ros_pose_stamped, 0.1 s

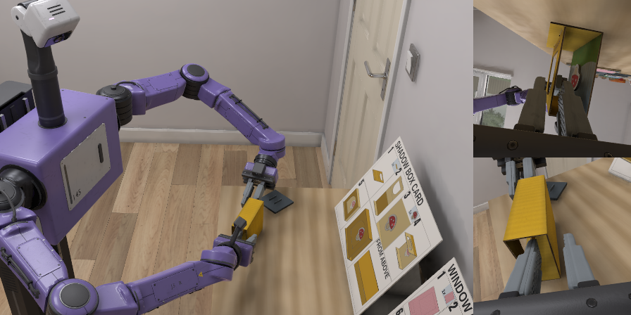R 527 85 871, 4 93 -38, 100 -4 0, 29. L 491 218 877, -4 -92 -40, 100 -4 1, 19. Base. Camera 852 -956 1863, -27 78 -56, 94 33 2
right_pose: {position: {x: 0.5274, y: 0.0849, z: 0.8709}, orientation: {x: -0.598, y: -0.575, z: -0.403, w: 0.386}}
right_gripper: {position: 0.0291}
left_pose: {position: {x: 0.4913, y: 0.2182, z: 0.8767}, orientation: {x: 0.604, y: 0.577, z: -0.395, w: 0.382}}
left_gripper: {position: 0.0186}
base: {forward: 0.0000, left: 0.0000, turn_left: 0.000}

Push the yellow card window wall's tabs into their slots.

right_pose: {position: {x: 0.5254, y: 0.0416, z: 0.8833}, orientation: {x: -0.598, y: -0.574, z: -0.403, w: 0.388}}
right_gripper: {position: 0.0341}
left_pose: {position: {x: 0.4934, y: 0.2612, z: 0.8889}, orientation: {x: 0.604, y: 0.577, z: -0.396, w: 0.382}}
left_gripper: {position: 0.0295}
base: {forward: 0.0002, left: 0.0000, turn_left: 0.000}
